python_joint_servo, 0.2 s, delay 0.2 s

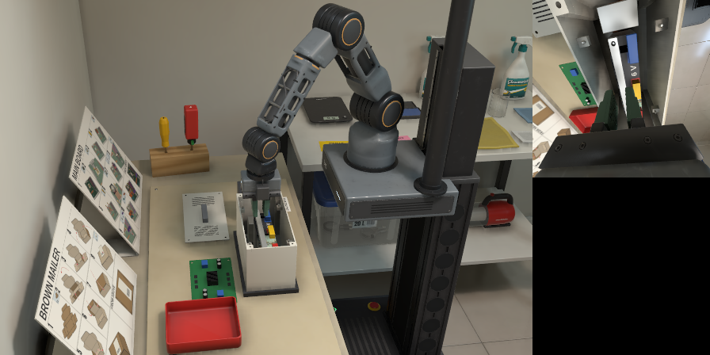R joints -31 27 115 0 37 -60, 410 211 984, 0 0 -100, -100 -1 0, 16. Torso joints 592. Base. Camera 595 1575 1920, -12 -84 -52, -99 13 2
arm.servo_j([-0.541, 0.475, 2.015, 0.003, 0.646, -1.039])
arm.gripper.move(0.016)
torso.move(0.592)
base.move(0.000, 0.000, 0.000)

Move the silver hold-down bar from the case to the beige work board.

arm.servo_j([-0.542, 0.570, 2.013, 0.004, 0.554, -1.039])
